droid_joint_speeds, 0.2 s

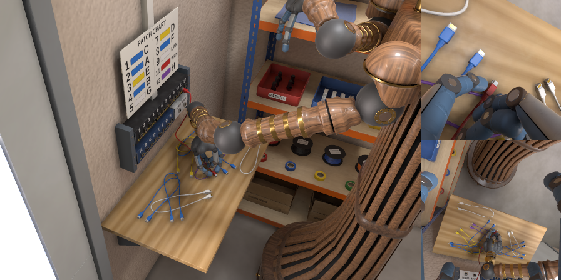R joints -73 103 58 137 -131 -112 -138, 356 -166 592, -19 15 -97, 43 90 5, 195, tips 0 -110 179, 109 0 179, 0 109 179, -109 0 179. L joints 15 64 -105 67 -97 93 -154, 594 81 23, -41 25 -88, -76 43 48, 0, tips 0 -20 147, 20 0 179, 0 24 107, -19 0 178. Torso joints 491. Base. Camera 266 1226 1254, 22 -72 -66, -94 -34 5

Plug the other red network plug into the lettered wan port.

[0.00, 0.00, 0.00, 0.00, 0.00, 0.00, 0.00, 0.00, 0.000, 0.000, 0.000, 0.000, 0.000, 0.000, 0.000, 0.000, 0.000, 0.000, 0.000, 0.000, 0.04, -0.01, -0.01, 0.05, 0.01, 0.00, -0.05, 1.00, 0.000, 0.000, 0.000, 0.000, 0.000, 0.000, 0.000, 0.000, 0.000, 0.000, 0.000, 0.000, 0.000, 0.000, 0.000, 0.00]
